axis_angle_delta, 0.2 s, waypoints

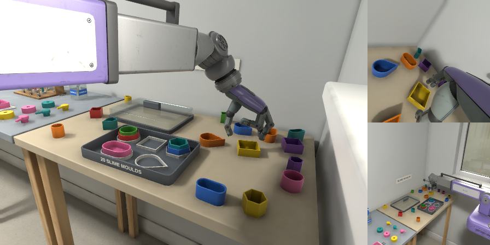R 727 -213 58, -1 0 -100, 37 -93 -1, 65, tips 15 7 122, 24 87 123, 7 88 123, -8 31 78, -18 32 70. Base. Camera 183 -323 293, 82 44 -37, 49 -87 3

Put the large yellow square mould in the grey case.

position: 0.7 -1.2 -1.2; rotation: -0.59 -0.46 -0.66 0.8; gripper: 6.5; thumb: -0.1 0.1 0.1; index: 0.0 0.0 0.0; middle: 0.0 0.0 0.0; ring: 0.0 -0.1 -0.1; little: 0.0 0.0 0.0
base: 0.0 0.0 0.0
